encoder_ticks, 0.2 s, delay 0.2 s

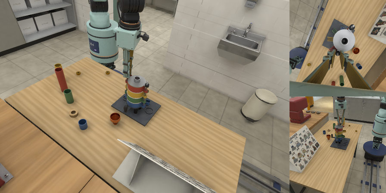R joints -53 40 80 0 59 -56, 557 706 257, 0 0 -100, 94 34 0, 21. Torso joints 83. Base. Camera 1126 1112 774, -64 -32 -70, -54 83 11
1442,2507,2963,2048,2723,1406,21,83,0,0,2048

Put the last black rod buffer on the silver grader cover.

1442,2507,2963,2048,2724,1406,36,83,0,0,2048
